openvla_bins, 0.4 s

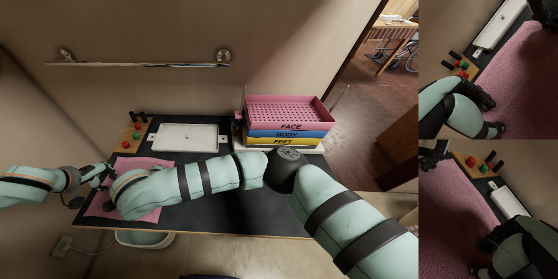R -152 145 483, 1 66 75, -7 -75 66, 24, tips 13 17 105, 18 52 105, 3 55 106. L -323 138 493, 1 66 75, -21 74 -64, 25, tips 12 -21 105, 18 -57 106, 3 -61 105. Base. Head 3 32. Camera 471, -1 -66 -75

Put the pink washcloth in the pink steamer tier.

128 128 128 128 128 128 56 128 128 128 128 123 128 128 129 128 128 128 128 128 128 128 31 128 126 128 128 127 128 128 128 128 128 128 128 128 128
